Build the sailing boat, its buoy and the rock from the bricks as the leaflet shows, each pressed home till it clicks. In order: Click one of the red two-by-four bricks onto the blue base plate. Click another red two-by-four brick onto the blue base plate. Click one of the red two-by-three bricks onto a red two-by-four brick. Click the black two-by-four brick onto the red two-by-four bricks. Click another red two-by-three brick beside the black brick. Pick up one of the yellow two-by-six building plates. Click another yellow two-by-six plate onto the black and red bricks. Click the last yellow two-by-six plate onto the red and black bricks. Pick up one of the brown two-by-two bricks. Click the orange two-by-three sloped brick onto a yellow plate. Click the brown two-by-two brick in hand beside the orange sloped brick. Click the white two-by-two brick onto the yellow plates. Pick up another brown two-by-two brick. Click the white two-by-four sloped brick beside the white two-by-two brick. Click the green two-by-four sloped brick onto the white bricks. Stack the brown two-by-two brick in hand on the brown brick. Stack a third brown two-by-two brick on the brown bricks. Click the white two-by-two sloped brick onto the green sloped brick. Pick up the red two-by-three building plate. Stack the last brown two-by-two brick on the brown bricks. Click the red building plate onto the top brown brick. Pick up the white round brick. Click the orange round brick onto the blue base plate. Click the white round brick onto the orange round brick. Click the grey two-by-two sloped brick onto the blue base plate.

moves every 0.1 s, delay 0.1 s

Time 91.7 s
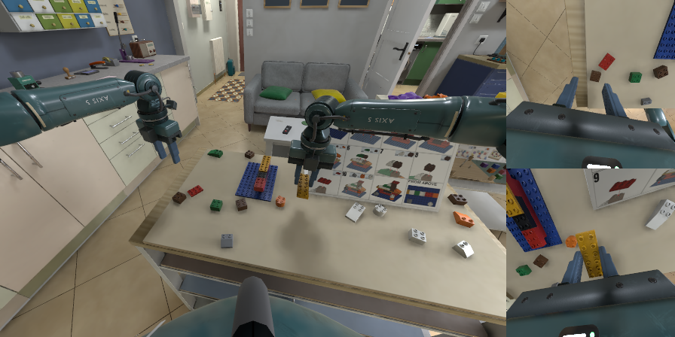C540 R537598345500600501597500476030e595529300 L434588363499600500591501458046e399532296 E500540

R475504513 L502522489
R465506518 L502531484
R460508520 L502537481
R459508521500499500500 L503538481
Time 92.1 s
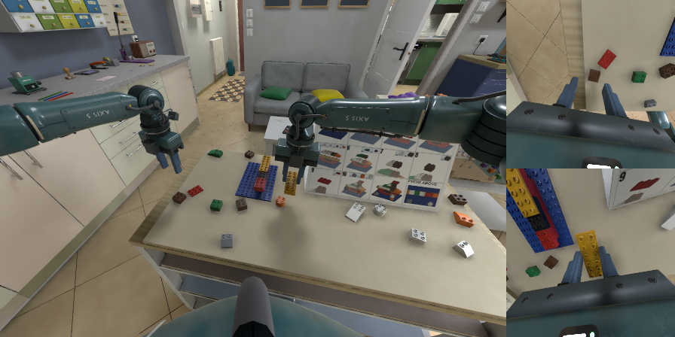C540 R527600351500600500597500476030e585531305 L434597359499600501591501458046e396535295 E500540

R460509521 L503533486
R464510520 L502526492499500499500
R475512515 L500517496
R487513510 L500509499500500500500
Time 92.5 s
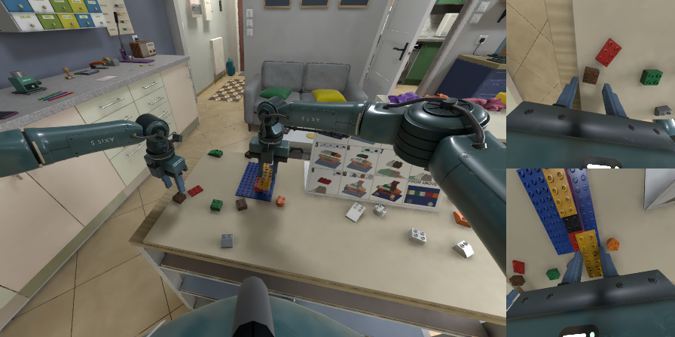C540 R508605360500600500597500477030e562538310 L436612353500600500591500458046e394542293 E500540

R496510505 L500503500
R499507502
hold
R500501500
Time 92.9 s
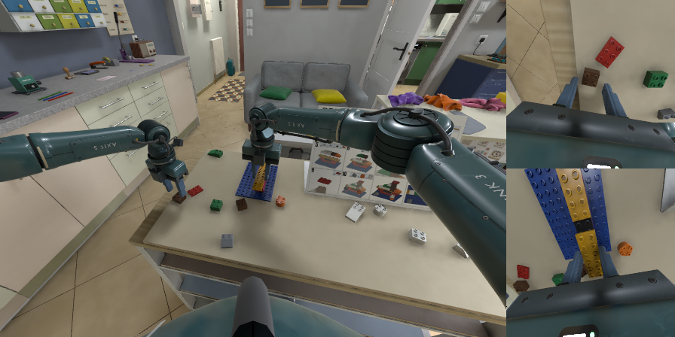C540 R506608362500600500597500477030e560540311 L436614353500600500591500458046e394542293 E500540

hold
hold
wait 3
R501504507
R502508513
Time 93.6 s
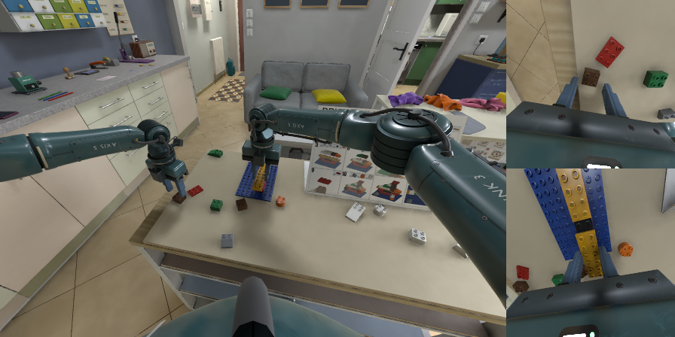C540 R506609362500600500597500477030e560540311 L436614353500600500591500458046e394542293 E500540

R501508510499500499500
R501505505500500499500
R500505502
R500506500
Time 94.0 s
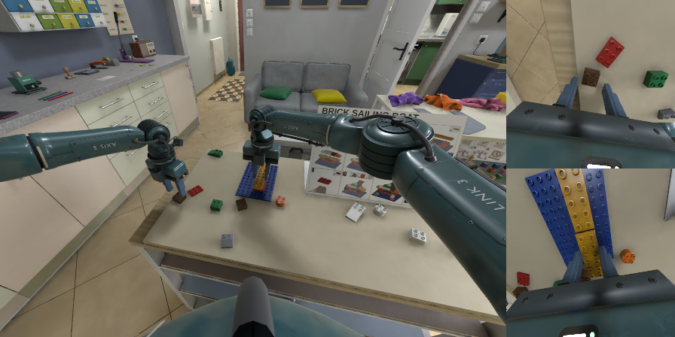C540 R507611366501600500597499477030e556543311 L436614353500600500591500458046e394542293 E500540

R500504500
hold
hold
R500507500
R500512500
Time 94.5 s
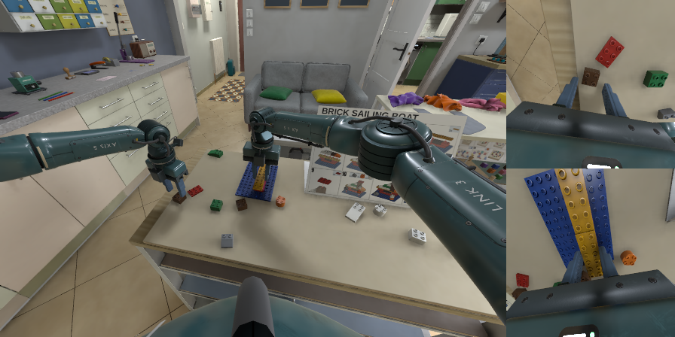C540 R507612366501600500597499477030e555543311 L436614353500600500591500458046e394542293 E500540

R500515500
R501517500
R501518500
hold
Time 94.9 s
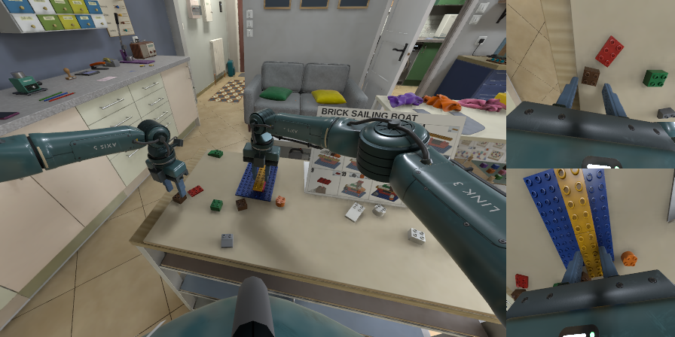C540 R507613367501600501597500477031e555544311 L436614353500600500591500458046e394542294 E500540

hold
L500511503
R501514500 L500520504
R500508500 L499521503499501500500
R500501500499500500510 L500515502500501500460
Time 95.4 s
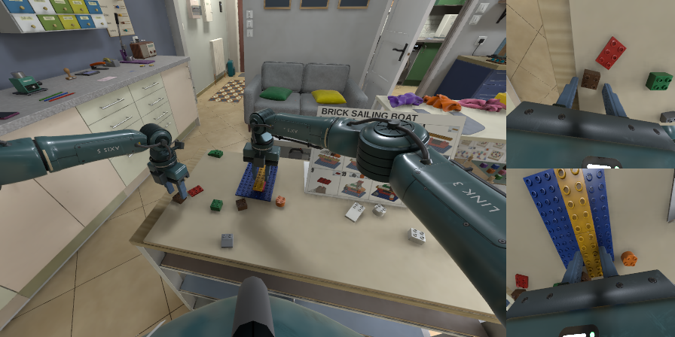C540 R507613367501600501597500477030e555544311 L436618354500600500591500458046e394544294 E500540

R500500500 L501508501500500500460
R500498500 L500502500500500500460
R500498499
hold
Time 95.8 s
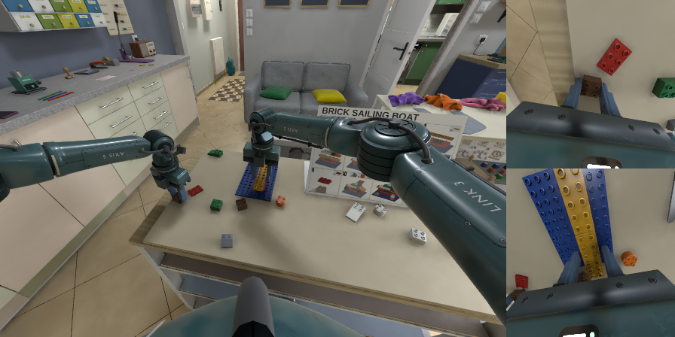C540 R507613366501600500597499477040e555544311 L436622353500600500590500457031e395546294 E500540

hold
R500499500 L500499500
R500493500 L500492500
R502486499 L501484499500499500500
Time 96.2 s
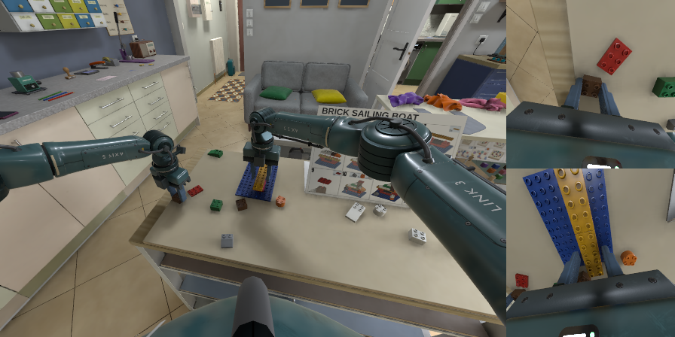C540 R507612366501600500597499477040e555543311 L435621353500600500590500457030e395546294 E500540

R510484495500502500500 L506477496500494500500
R520485491500506500505 L512474493500488500500
R531488487500516500500e539484496 L517473490500484500500e500485500
R538491484500525500500e544483493 L520474488499483500500e502484501
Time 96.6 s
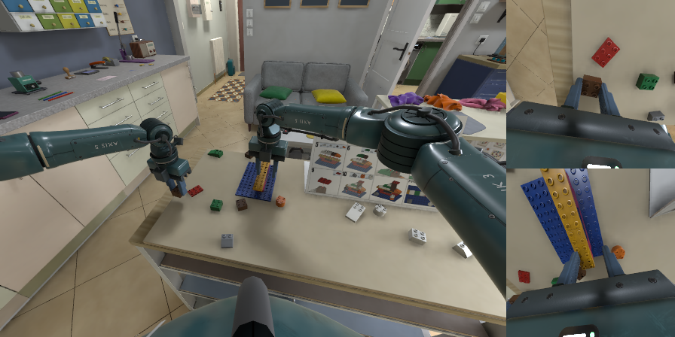C540 R513606363501600500596499470045e562539311 L439611351500600500595500469030e394542293 E500540

R538494484500529500500 L521475487499483500500
R536495484499530500500 L520477488500484500500
R539495483499530500500 L516482491500489500500
R544494481499529500500 L511488494500494500500
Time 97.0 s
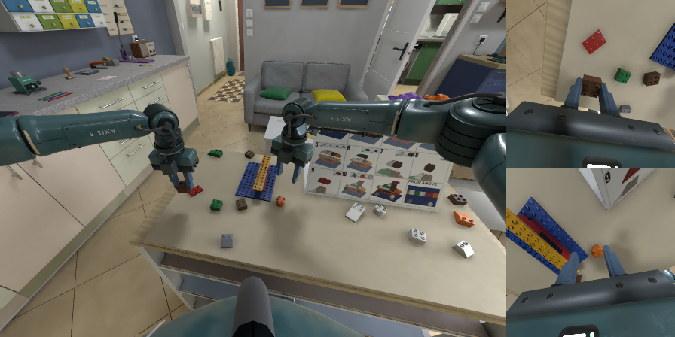C540 R529603356500600500574500433045e581533307 L448600346500600501600500493030e395536294 E500540

R548493480499527500500 L506494497
R548493479500527500500
R544494480500528500500
R541495483499530500500e532495474
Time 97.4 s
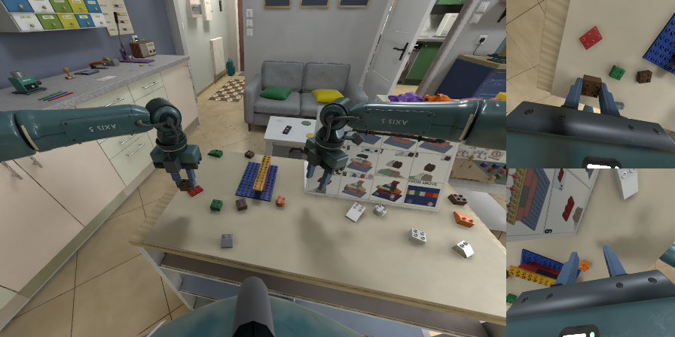C540 R550600347500600500540500408045e600530297 L450598345500600500600500496030e396534294 E500540

R538496485499531500500e526495476
R535497487499532500500e523497477
R534498488499532500500
R534498489499531499500
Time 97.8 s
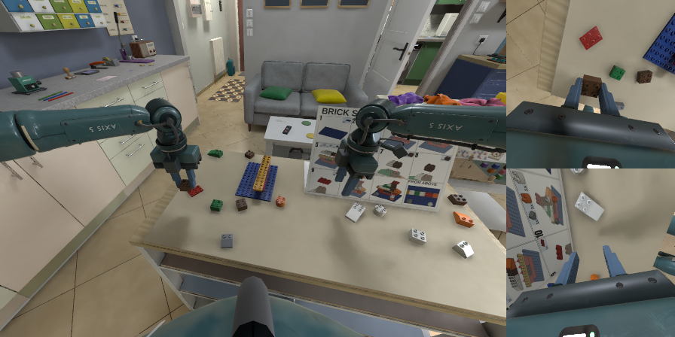C540 R566598341499600500493500400045e613528286 L450598345500600500600500496030e396534294 E500540

R534499490500531499500
R535500492500532500500
R535501492499532500500
R535502493499531500500
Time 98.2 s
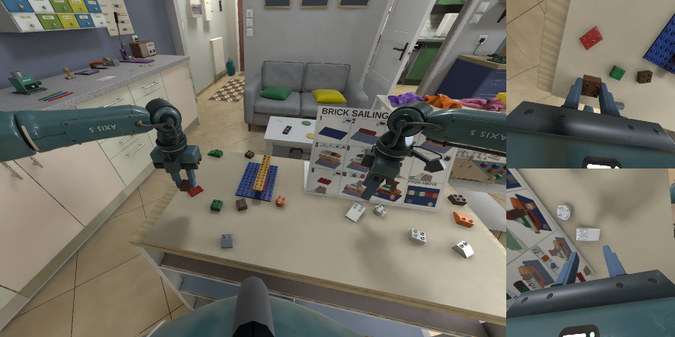C540 R584598336500600500442500418045e623530273 L450598345500600501600500496030e396534294 E500540

R535502494500531500500
R535503495500531500500e510502481
R536504496500532499500
R535504497500531499500
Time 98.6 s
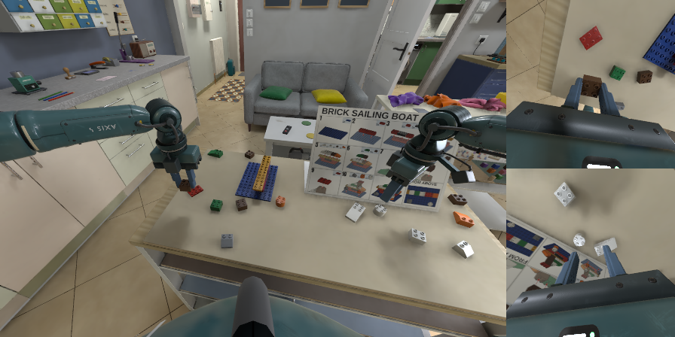C540 R599599334500600500411500454045e627532265 L450598345500600501600500496030e396534294 E500540

R536505497500531500500
R537506497500531500500
R540507498499531500500
R544508499499531500500
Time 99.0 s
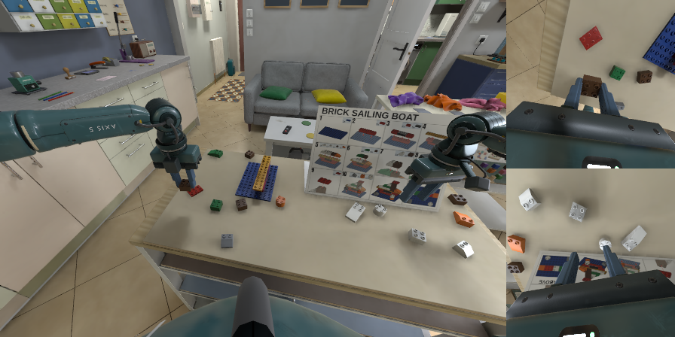C540 R613601333500600500400500495045e630534261 L450598345500600501600500496030e396534294 E500540

R548509499500529500500
R551509498500525500500
R553509498500520499500e500502501
R552510499500515499500e498501507
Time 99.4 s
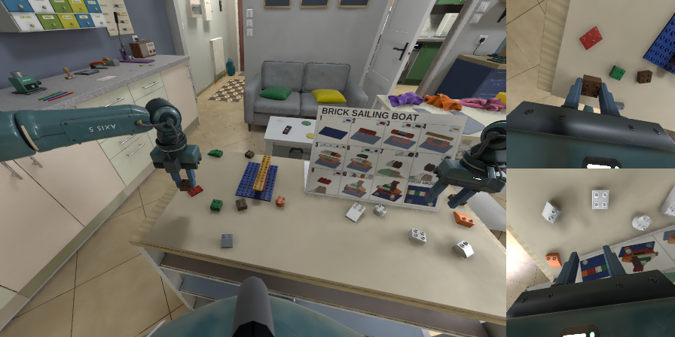C540 R635605332499600500407500536045e631537258 L450598345500600501600500496030e396534294 E500540

R552511499500510500500e495501511
R550512499501506499500
R540512499501503499500
R527513499
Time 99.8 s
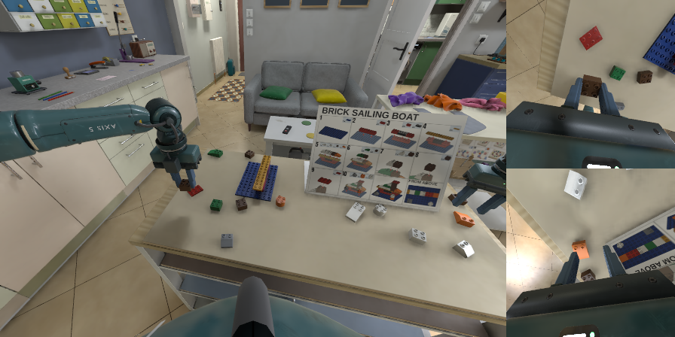C540 R659611331500600500413500549045e628538265 L450598345500600501600500496030e396534294 E500540

R513511500
R504507500500500499500
R501503500
hold
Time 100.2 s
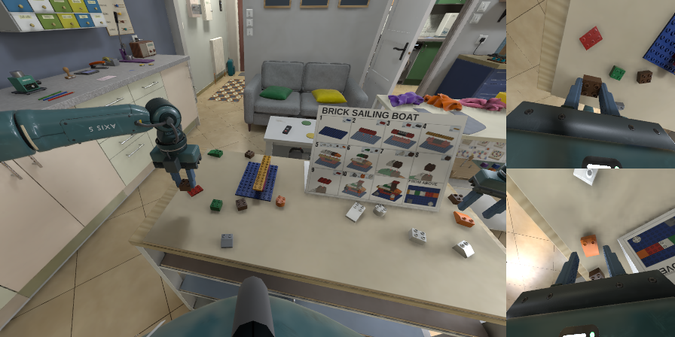C540 R662614331500600500413500549045e627540267 L450598345500600501600500496030e396534294 E500540

hold
hold
R500500500
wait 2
R500511499500501500500
R500521499
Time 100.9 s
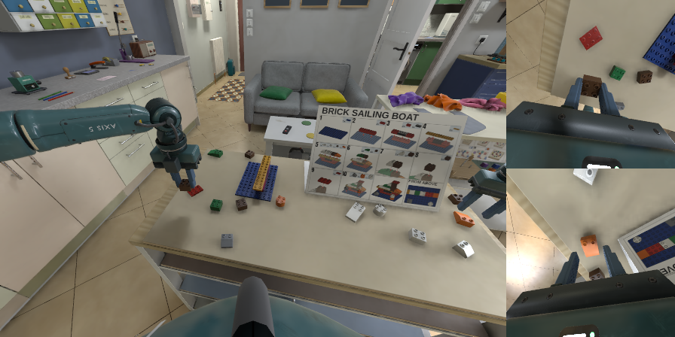C540 R662615331501600500413500549045e627540267 L450598345500600501600500496030e396534294 E500540

R500522499
R500515500500500501460
R500508500500500500460
R500503500500500500460
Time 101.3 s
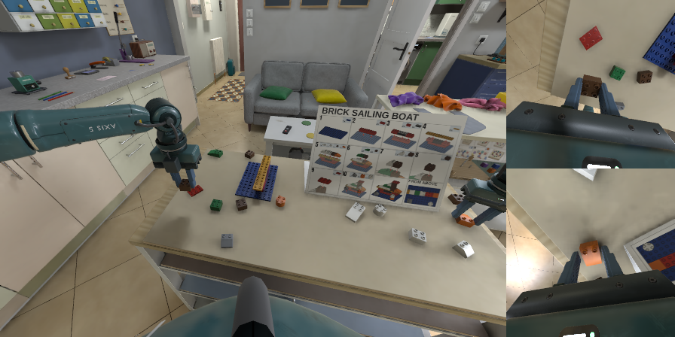C540 R662623331500600500413500549032e626544269 L450598345500600501600500496030e396534294 E500540

hold
R500499500
R500493500
R497486499
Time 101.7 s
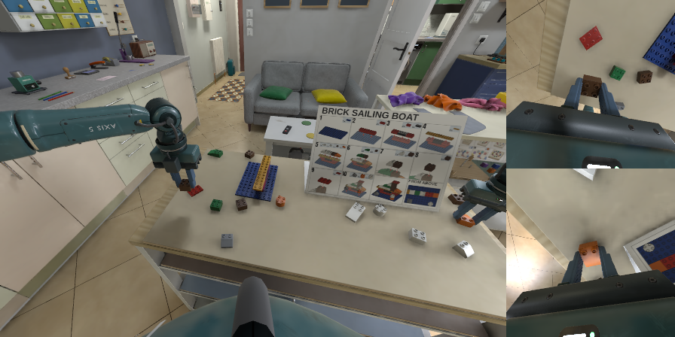C540 R662622331500600500413500549030e626544269 L450598345500600501600500496030e396534294 E500540

R485481497
R471478495500498500500
R459478492500495500500
R453480491500491501500
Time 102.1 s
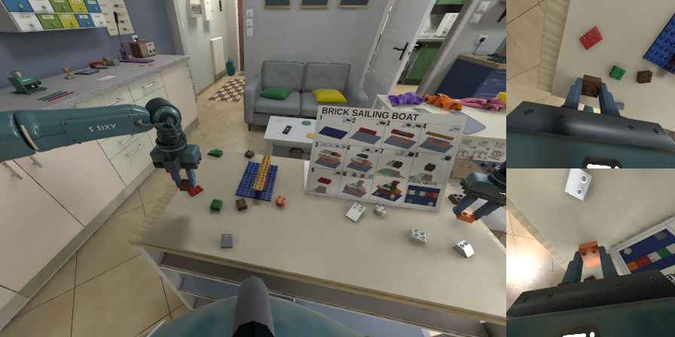C540 R654614329501600500412500548030e629540262 L450598345500600500600500496030e396534294 E500540

R449482492499483501500
R449483494499475500500
R453486496500470500500
R457489498500468501500e499493500
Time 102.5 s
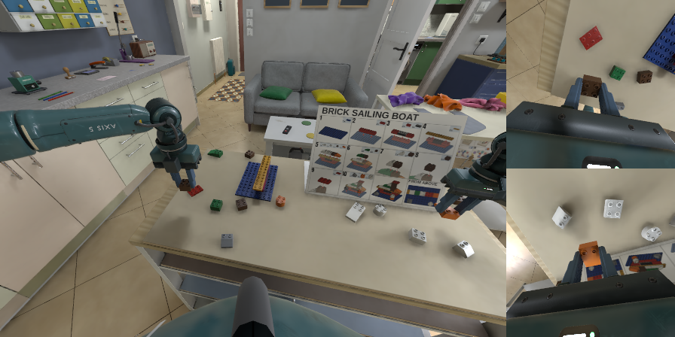C540 R632606326501600500402501520030e633538252 L450598345500600500600500496030e396534294 E500540

R458492501499468501500e498493507
R458494504500468500500e497495510
R459496505500467500500e496495513
R460496507500467500500e494492517
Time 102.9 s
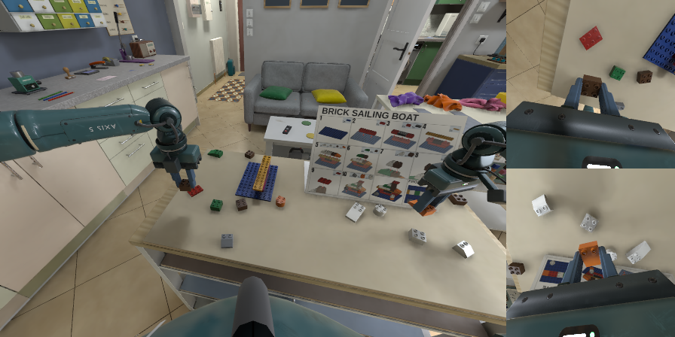C540 R614603327501600500404501471030e632536254 L450598345500600501600500496030e396534294 E500540

R460498509500468500500
R459499510500468501500
R459499511500468501500
R460500512500468500500
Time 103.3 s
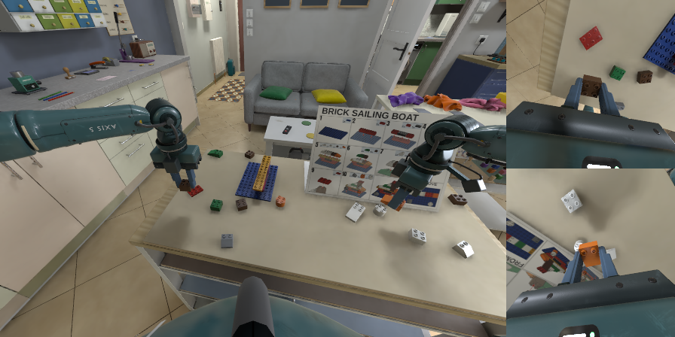C540 R594602332500600500434500425030e627532266 L450598345500600501600500496030e396534294 E500540

R460501512500468500500
R460501512500467500500
R461500513501467501500e481494527
R460501513501468501500e479494527
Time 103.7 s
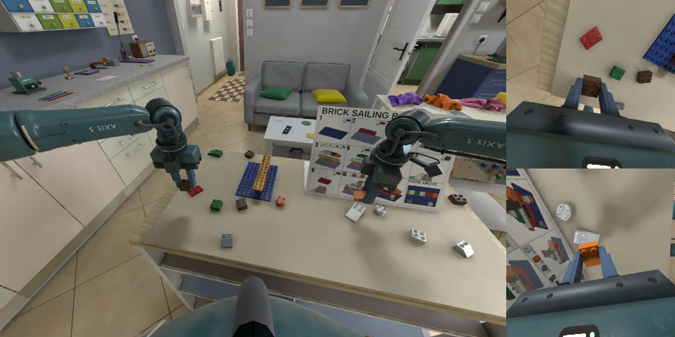C540 R578602336500600500472500404030e622531275 L450598345500600501600500496030e396534294 E500540

R459501513501468500500
R457501513500468500500
R455501515500468500500
R452501515500468500500
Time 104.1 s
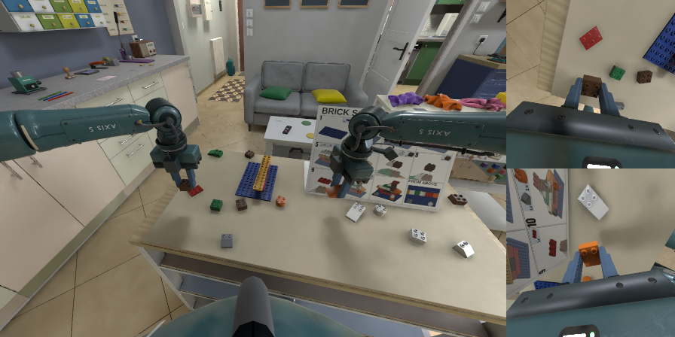C540 R557603343500600500526500404030e608529291 L450598345500600501600500496030e396534294 E500540

R450501516501469500500
R449501516501470501500e461501526
R450501516500469501500
R453500515500469500500
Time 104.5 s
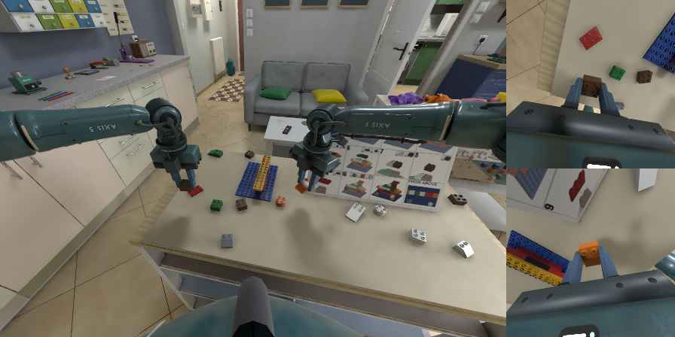C540 R535603350500600500568500426030e591531302 L450598345500600501600500496030e396534294 E500540

R456501514501468500500
R458501513501468501500
R457503513501471500500
R456504514501477500500
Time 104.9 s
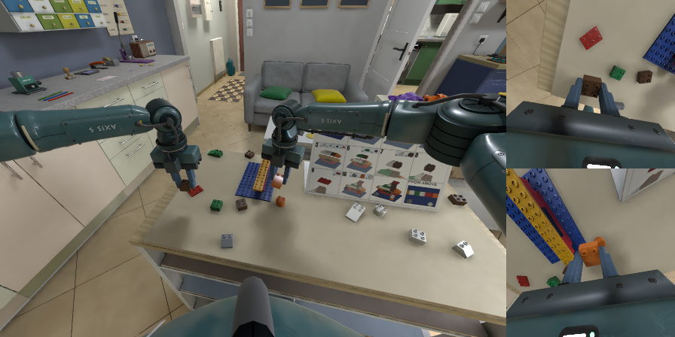C540 R518604355500600500592500460030e578533308 L450598345500600501600500496030e396534294 E500540

R465508511500486500500
R478511507500494500500
R490510504
R497507502
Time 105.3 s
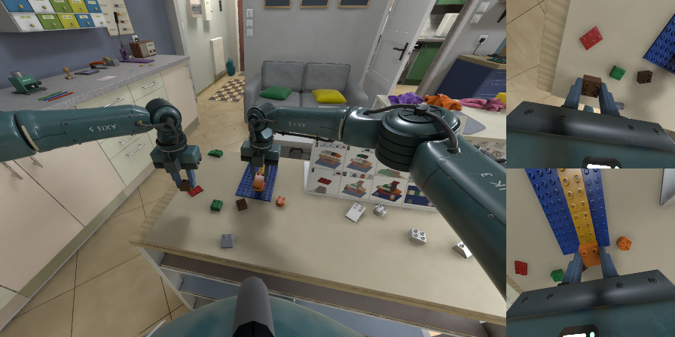C540 R505608359500600499597499478030e561538311 L450598345500600501600500496030e396534294 E500540

hold
hold
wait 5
R501500500
R502501501
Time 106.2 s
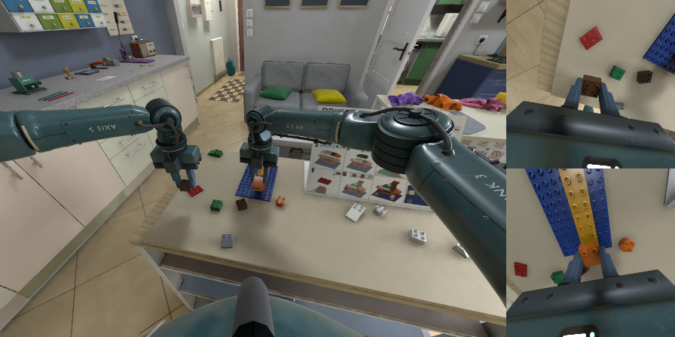C540 R505609359500600500597500477030e560539311 L450598345500600501600500496030e396534294 E500540

R502503501
R501505500
R500504500
hold
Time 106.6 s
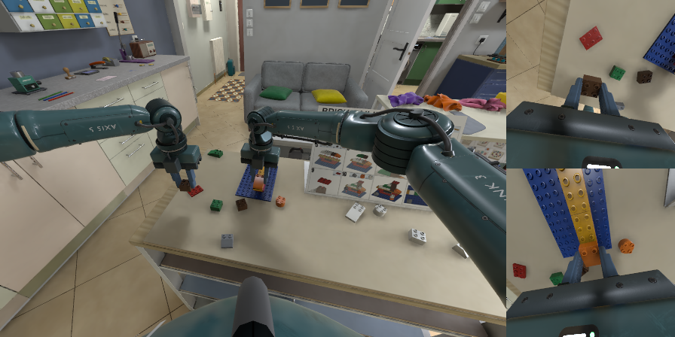C540 R505610360500600500597500477030e560540311 L450598345500600501600500496030e396534294 E500540

hold
R500507500
R500511500
R500514500
R500515500
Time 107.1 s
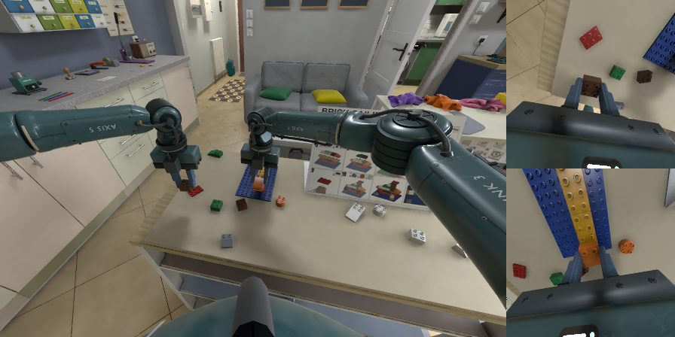C540 R505610360500600500597500477030e560540311 L450598345500600501600500496030e396534294 E500540

R500514500
hold
hold
R500507500
R500501500499500500510
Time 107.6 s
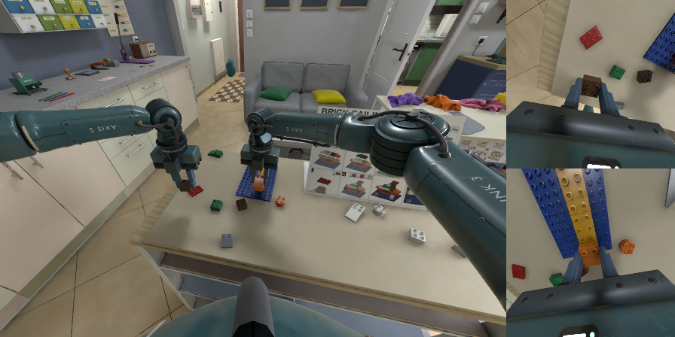C540 R505611360501600500597499477030e560541311 L450598345500600501600500496030e396534295 E500540

R500500500
hold
hold
R500498500
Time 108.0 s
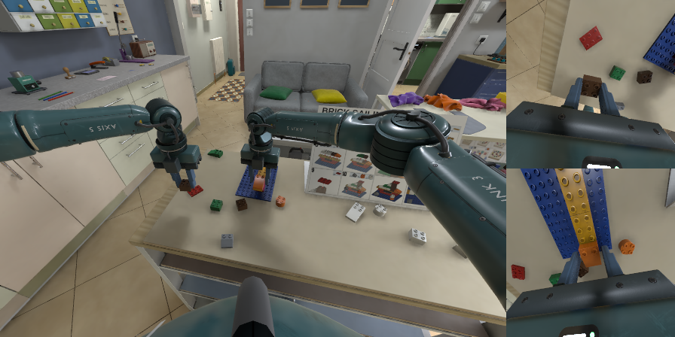C540 R505610360501600499597499477040e560540311 L450598345500600500600500496030e396534294 E500540

R500492500
R501484499
R509478498501499500500
R520476497502498500505e523481497
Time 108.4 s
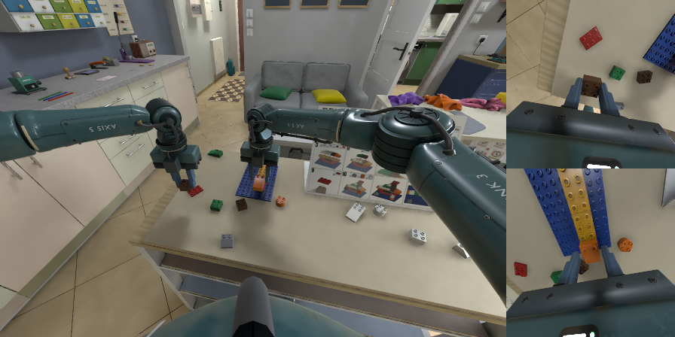C540 R505607359501600499597499477040e560538311 L450598345500600501600500496030e396534294 E500540

R534479496503497499500e536481493
R544485494504495499500e544484490
R548490492505495499500 L500500500
R549492492505495499500
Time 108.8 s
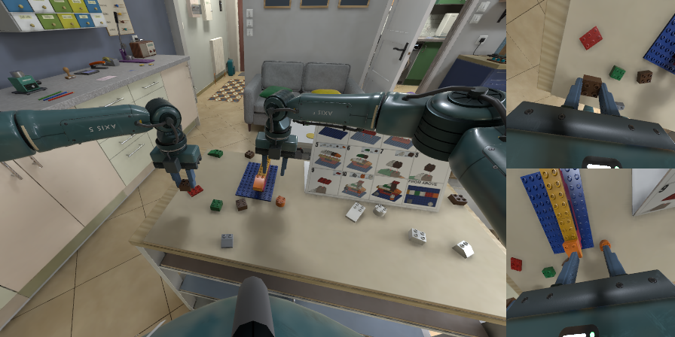C540 R521597357501600505599500483045e581529306 L450598345500600500600500496030e396534294 E500540

R549493492504495500500
R550493493503495500500
R550493493503496499500
R549493492503496499500
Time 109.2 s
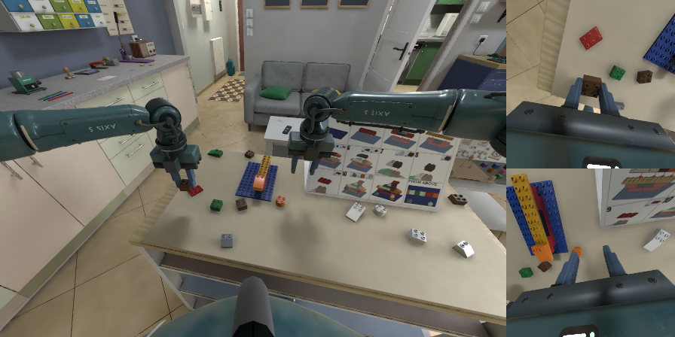C540 R543594354501599511600500491045e600528296 L450598345500600501600500496030e395534294 E500540

R549493492504496500500e536498471
R549494492504496500500e533500470
R549493492504496500500e531502468
R548493492503496500500
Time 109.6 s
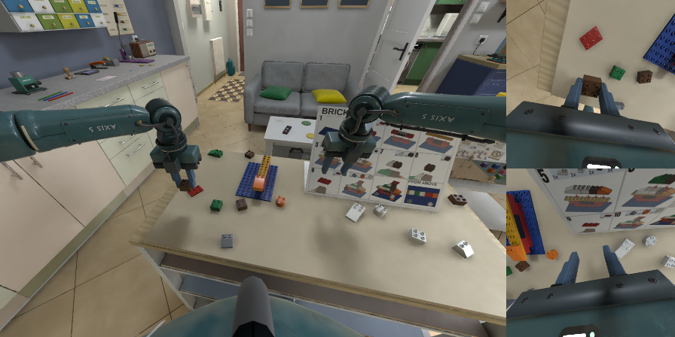C540 R562592351500599517600500496045e612528286 L450598345500600501600500496030e395534294 E500540

R546493493503496499500
R541495494503496499500
R530496495
R519497497
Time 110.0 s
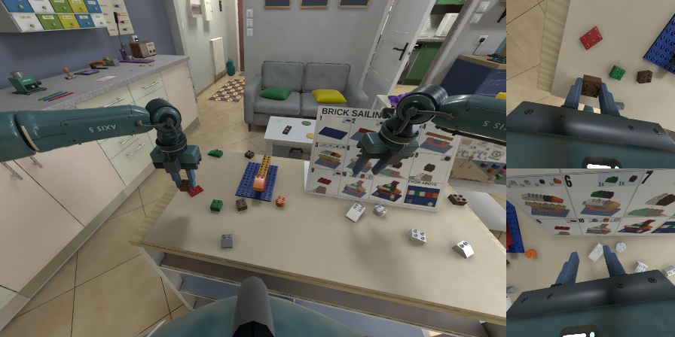C540 R582589348499598522600500502045e623530272 L450598345500600501600500496030e395534294 E500540

R509498499500500500500
R502500500
hold
hold
